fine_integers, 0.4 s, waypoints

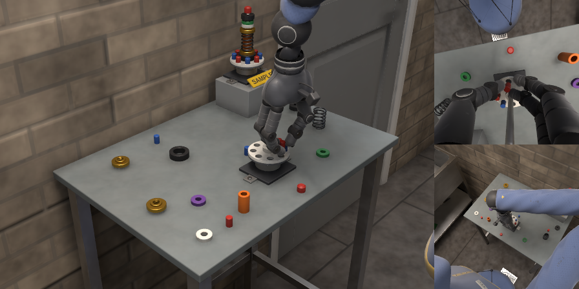R 526 48 93, 5 -9 -99, 30 95 -7, 11, tips 0 -15 176, 15 22 178, -15 15 175. Camera -57 929 686, 58 -65 -50, -75 -66 -1
52580,4844,9350,4647,30378,-1170,1052,0,-1459,17561,1517,2233,17794,-1517,1454,17480

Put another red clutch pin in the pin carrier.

52585,4846,8718,4644,30377,-1170,0,0,-1171,17413,1517,2264,17805,-1517,1079,17337
